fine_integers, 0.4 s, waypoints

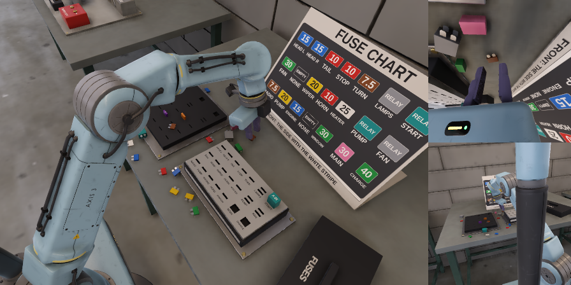R 640 71 27, 6 -24 -97, 97 25 0, 25. Base. Camera 251 -274 585, 37 51 -78, 82 -57 2
64006,7078,2673,17914,23223,-2266,2479,0,0,0

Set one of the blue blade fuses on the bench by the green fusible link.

64042,14115,4823,13316,26645,-1678,2479,0,-3,0
